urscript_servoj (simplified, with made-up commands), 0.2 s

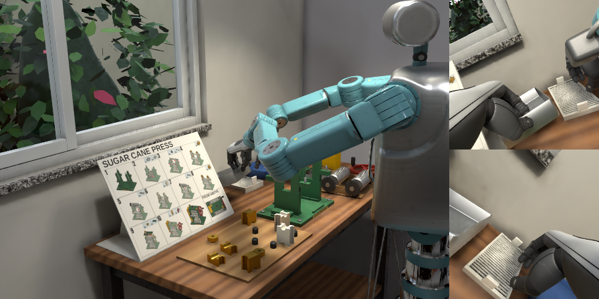R joints 90 9 -108 49 63 -48 62, 689 -107 88, 0 0 -100, 100 -7 0, 28, tips 15 25 124, 21 68 125, 4 68 125. L joints 64 18 -62 82 27 -68 72, 628 51 124, 10 -28 -95, -98 -18 -5, 0, tips 16 -42 122, 21 -54 125, 5 -52 126. Torso joints 317. Base. Camera -343 1433 647, 58 -77 -26, -80 -60 -2
right: servoj([1.5660, 0.1609, -1.8800, 0.8558, 1.1006, -0.8391, 1.0821])
right: rq_move(181)
right: set_thumb([0.015, 0.025, 0.124])
right: set_index([0.021, 0.068, 0.125])
right: set_middle([0.004, 0.068, 0.125])
left: servoj([1.1221, 0.3156, -1.0899, 1.4296, 0.4633, -1.1916, 1.2604])
left: rq_move(255)
left: set_thumb([0.016, -0.042, 0.122])
left: set_index([0.021, -0.054, 0.125])
left: set_middle([0.005, -0.052, 0.126])
set_torso([0.317])
set_base([0.000, 0.000, 0.0000])

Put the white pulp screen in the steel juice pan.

right: servoj([1.5663, 0.1614, -1.8803, 0.8571, 1.0999, -0.8392, 1.0833])
right: set_thumb([0.015, 0.026, 0.125])
left: servoj([1.1197, 0.3323, -1.0834, 1.6070, 0.4685, -1.3164, 1.2908])
left: set_thumb([0.021, -0.078, 0.099])
left: set_index([0.019, -0.023, 0.107])
left: set_middle([0.005, -0.033, 0.114])
